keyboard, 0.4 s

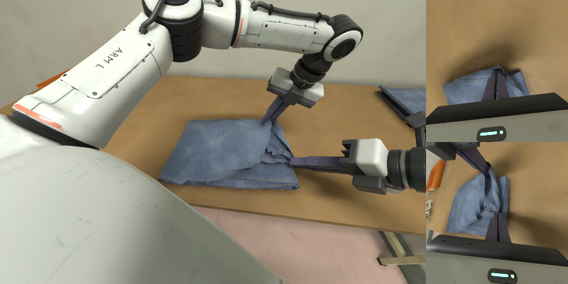R 229 327 218, -47 70 53, 78 61 -13, 2. L 188 318 391, -19 95 23, 92 25 -30, 4. Base. Head 35 48. Camera 1184, 0 74 67, 100 0 0

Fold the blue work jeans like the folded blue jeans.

R> d5 f7 s4 x2 L> d4 f12 s3 x4
